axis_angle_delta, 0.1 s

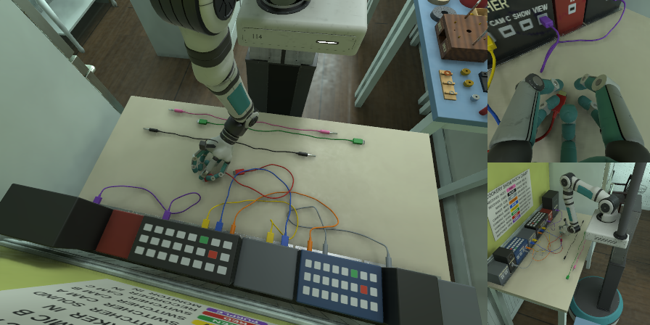R 468 -189 28, 65 -49 -58, -73 -19 -66, 33, tips 0 -28 146, 27 -9 147, 15 20 147, 12 -17 93, -23 -8 146. Base. Camera 707 59 735, -39 -15 -91, -22 97 -7

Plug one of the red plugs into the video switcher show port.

position: -0.1 -0.1 0.0; rotation: -0.28 0.56 -0.78 0.1; gripper: 3.3; thumb: 0.0 0.0 0.0; index: 0.0 0.0 -0.1; middle: 0.0 -0.1 0.0; ring: 0.0 0.0 0.0; little: 0.0 0.1 0.0
